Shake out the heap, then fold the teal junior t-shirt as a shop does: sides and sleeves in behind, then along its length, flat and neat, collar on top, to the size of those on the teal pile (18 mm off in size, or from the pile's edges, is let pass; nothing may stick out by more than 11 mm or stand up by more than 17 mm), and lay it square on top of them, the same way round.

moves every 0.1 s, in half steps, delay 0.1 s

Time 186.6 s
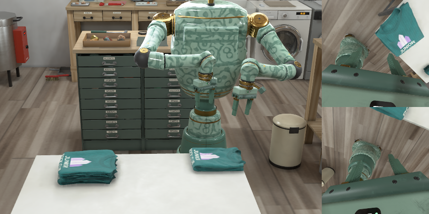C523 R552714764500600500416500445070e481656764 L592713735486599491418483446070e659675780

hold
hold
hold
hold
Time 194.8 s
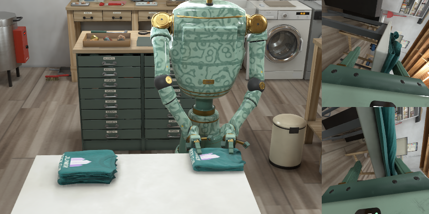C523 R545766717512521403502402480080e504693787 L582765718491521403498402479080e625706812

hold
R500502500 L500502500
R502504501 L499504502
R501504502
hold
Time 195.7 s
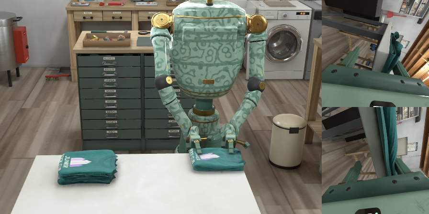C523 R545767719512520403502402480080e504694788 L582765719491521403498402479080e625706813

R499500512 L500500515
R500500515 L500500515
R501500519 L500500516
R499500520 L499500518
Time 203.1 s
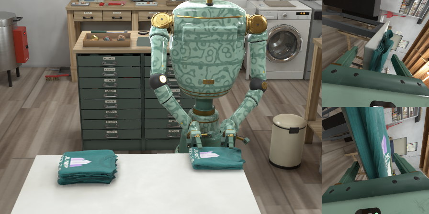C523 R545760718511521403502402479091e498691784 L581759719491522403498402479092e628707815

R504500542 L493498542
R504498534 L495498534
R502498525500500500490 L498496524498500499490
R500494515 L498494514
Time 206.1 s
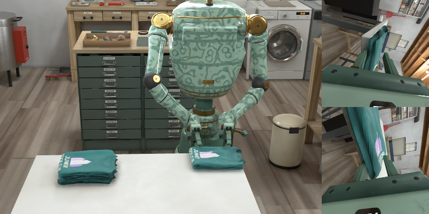C523 R546755725511521403502402480044e491691785 L580753726491522403498402479044e633709824

R499508502499500502490 L501508504500500500490
R499510504 L499510502
R499510504500500500490 L499510502498500499490
R499510504 L501510502
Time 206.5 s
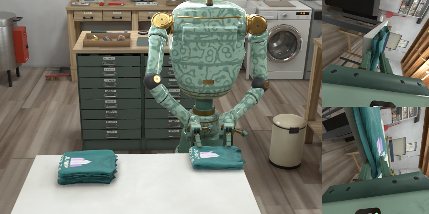C523 R546756726511521403502402480024e492692785 L581754727491522403498402479024e633709824

R501510502500500500495 L501510502500500500496
R501508502 L499508502
R499506502 L499506502
hold
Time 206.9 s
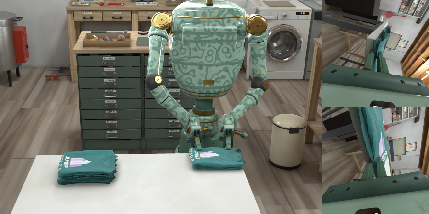C523 R546758726511520403502402480010e493693786 L581756727491521403498402479011e632709824

hold
R500502500500500500497 L499500502500500500496
hold
R499502502
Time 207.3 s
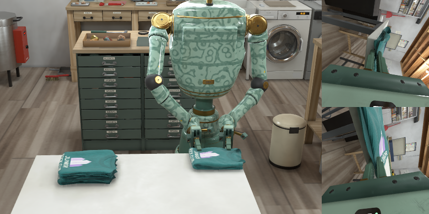C523 R546758726511520403502402480009e493693787 L581757727491521403498402479008e632709824

L500502500
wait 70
R500494500 L500494500
R500486500504500501500 L500486500
R500480500 L500480500502500501500
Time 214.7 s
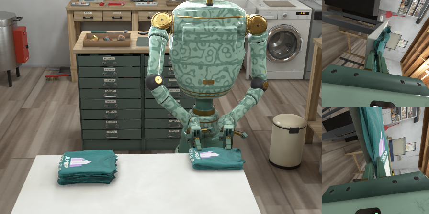C523 R546758726511520403502402480009e493693786 L581756727491521403498402480008e632709824

R500476500 L500476500
R499474498502500501500 L501474498502500501500
R499474498 L501474498502502499500
R501472496502500499500 L501474496502500499500
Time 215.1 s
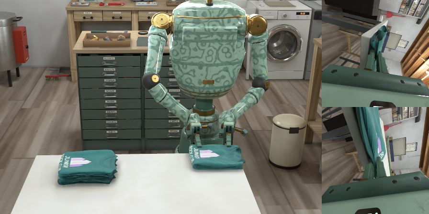C523 R546753726511522403503402478009e489690785 L581752727491522403498402478007e634709826

R500470494504500499500 L502470494502500499500
R500468492504500501500e484478481 L500468492504500501500
R501468490504500501500e487476480 L498466491506500500500
R501466488506500502500 L499464487506500500500
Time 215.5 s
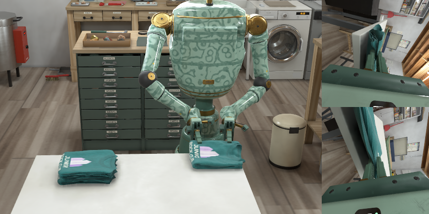C523 R546747725511525404503403476009e485687782 L581746726491525404498403475007e636708826

R499464487508500502500 L502462486506500500500e512496487
R500464485508500500500 L500464484506500500500
R500464484508500500500 L500464484506500500500
R500464484506500502500 L501464482506500500500
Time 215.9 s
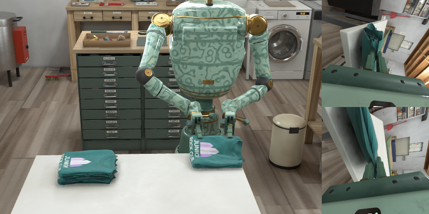C523 R546739722511530405503405470009e481682778 L581738723491530405497405470007e638708824

R500466484506500502500 L500464484509500498500
R499466481508500500500 L501466482509500498500
R499468479508500500500e492468482 L502468478506498500500
R500468475508500502500 L500468475506498500500
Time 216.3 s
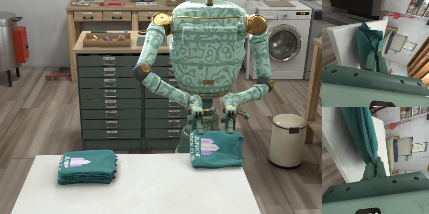C523 R546732718511535407504406465009e478676775 L581731719491536407496407465007e639707820

R501468473508500502500 L501468473508500500500
R501470471508500500500 L501470471508500500500
R501470471508500500500 L502470469509500498500
R499470471508500502500 L499468471509500498500
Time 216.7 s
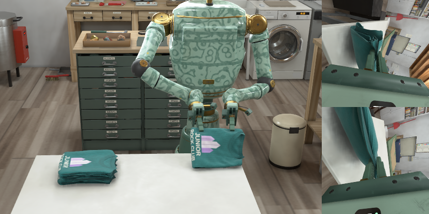C523 R546725712511541409504409459009e477668770 L581724712492541409496409459007e637705813

R499468473508500502500 L499468473508500500500
R500466475506500500500e498466483 L500468475506500500500
R501468480506500500500 L502468478504500499500
R501468482506500502500 L501468482504500499500
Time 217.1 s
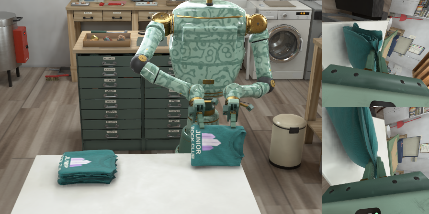C523 R546718706511546412505411454009e477662767 L581717707492546412495411454007e635703806

R500466484 L500466484504500499500
R500466485504500501500 L502466484504500499500
R499466487 L502468486
R500466485504500501500 L502466486504498501500
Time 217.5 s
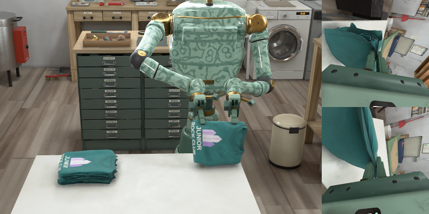C523 R546713703510549413506413452009e476658766 L581711704492549413495413451007e634701803

R500466485504500501500 L502466486
R500464485 L499464487502500499500
R501466490502500499500e498472493 L499466487502500499500
R501466490504500501500 L501466488504500499500
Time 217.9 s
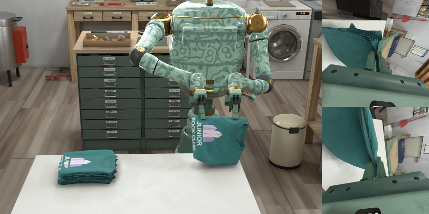C523 R546705700510551414506414450009e475653765 L581704700492551414495414449007e632700799

R500466492504500501500 L501464490
R500466492 L500464492
R498464491 L500464492
R500464494 L502466494
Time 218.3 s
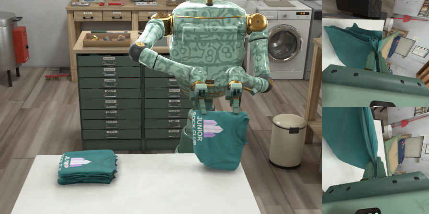C523 R546698697510552415506415448009e475648763 L581697698492553415495415448007e630697795

R501466496502500501500 L501466496502500501500
R501478498 L501478498
hold
hold
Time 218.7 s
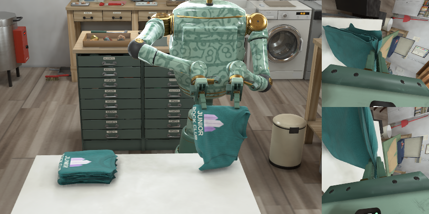C523 R546692696510553416506415447009e474644763 L581691697492553416495415447007e628695792

hold
R499498502
hold
hold
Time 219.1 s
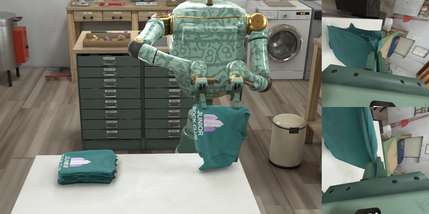C523 R546692696510553416506415447009e474644763 L581691697492553416495415447007e628695792

hold
hold
hold
hold
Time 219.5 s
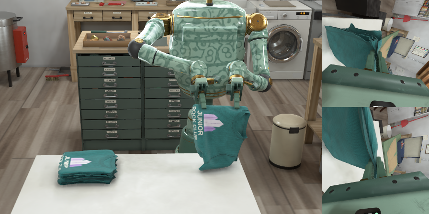C523 R546692696510553416506415447009e474644763 L581691697492553416495415447007e628695792

hold
hold
hold
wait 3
R500480500496500499500 L500480500496500499500
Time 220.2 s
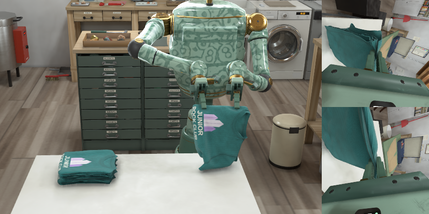C523 R546692696510553416506415447009e474644763 L581691697492553416495415447007e628695792

R502460499494500498500e499480498 L502460499494500500500
R503452497494500500500 L503452495494500500500
R503456495494500500500 L504454493494498500500
R503458490492500498500 L503458490492498500500
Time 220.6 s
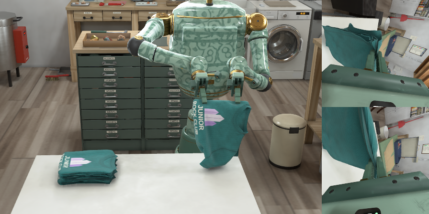C523 R546685696510550414506413450009e474641763 L581683696492550414495414450007e628694790

R503462490492500498500 L503460490492500500500
R503466490492500500500 L503466490492500500500
R505470489492500500500 L505470489491500502500
R504476486492500500500 L504476486491500502500
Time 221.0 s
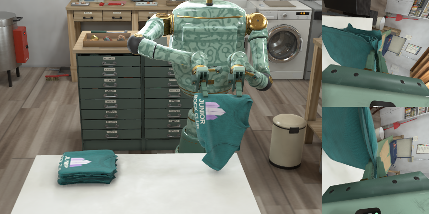C523 R547677693510545411505411455009e474639762 L582676694492545411496411455007e627692787

R504480485492500498500 L504480485494500500500
R503482482492500498500 L505482483494500500500
R504482478492500500500 L506482479492500500500
R504482476492500500500 L505484474492500500500
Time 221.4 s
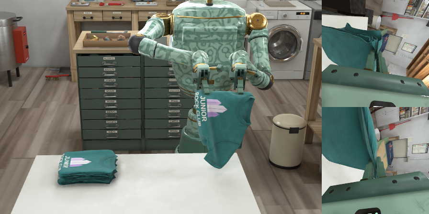C523 R548673689511540409504408460009e475638762 L583672690492540409496409460007e628690785

R505482472492500498500e512492495 L505484472491500502500
R504484468492500498500e514492495 L504484468491500502500e513482483
R505484466492500500500e514496495 L505484466492500500500
R505484464490500499500e516498496 L506484462492500500500
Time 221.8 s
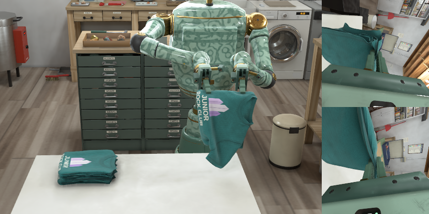C523 R549669682511534407504406466009e478637761 L584668682492534406497406466007e630686781

R504484462490500499500 L506488462492500500500
R504486460492500498500 L507486458489500501500
R505488456492500498500 L507488456489500501500
R506488454490500499500 L506488452491500502500
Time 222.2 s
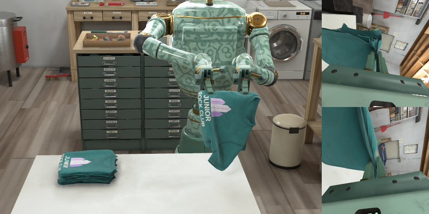C523 R549667674511529405503404471009e481636760 L585666675491529405497404471007e631683778

R504488452490500499500 L507490450492500500500
R505490450490500499500 L507492450490500499500
R506492446490500497500 L507492448490502499500
R506494444490500497500 L506492444491502502500
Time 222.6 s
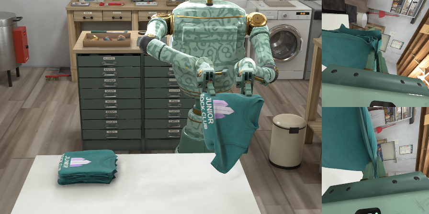C523 R551665663511522403503402478009e488638758 L586664664491522403498403478007e630677774

R505494448490500499500 L506494446491500502500
R502496468e530498497 L504496468
R501496490498500499500 L503498490
hold
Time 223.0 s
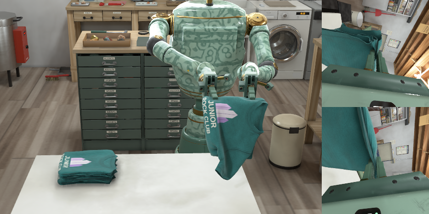C523 R552665653511517402502402483009e496639757 L587664654491518402498402482007e627671770

hold
L499498502
hold
hold
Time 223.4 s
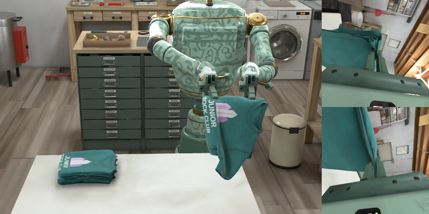C523 R552664654511517402502402483009e496638757 L587663654491518402498402482007e628671770

hold
L499498502
hold
hold
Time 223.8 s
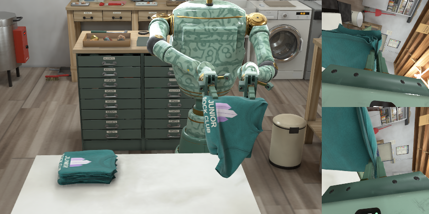C523 R552665654511518402502402483009e496639757 L587663654491518402498402482007e627671770

hold
B501500500
B503500500
L500498500 B506500500
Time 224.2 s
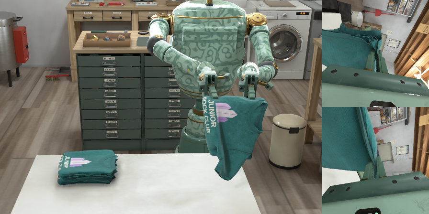C523 R552664653511517402502402483009e496639757 L587663654491518402498402482007e627671769

B510500500
B512500500
B514500500
B517500500
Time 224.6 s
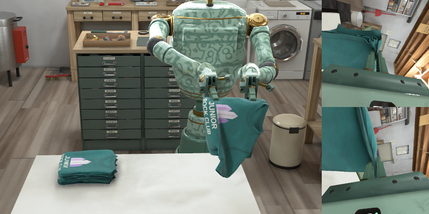C523 R552665649511518402502402483009e496639753 L587663650491518402498402482007e627671766

B519500500
B520500500
B521500500
B523500500
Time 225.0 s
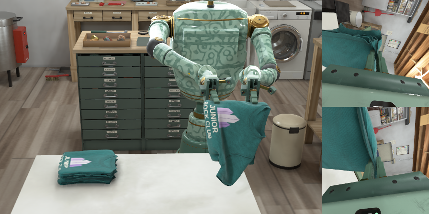C523 R552665641511518402502402483009e496639746 L587663642491518402498402482007e628671758

B523500501
B523499501
B523499500
B523500500
